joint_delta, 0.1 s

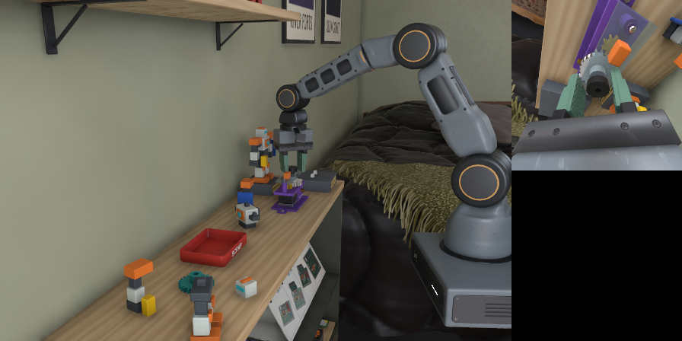R joints 28 21 95 -1 62 -140, 491 -243 101, 0 0 -100, 93 38 0, 37. Torso joints 428. Camera 461 999 414, 10 -96 -25, -99 -10 -2

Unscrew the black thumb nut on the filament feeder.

R503507492501502536500
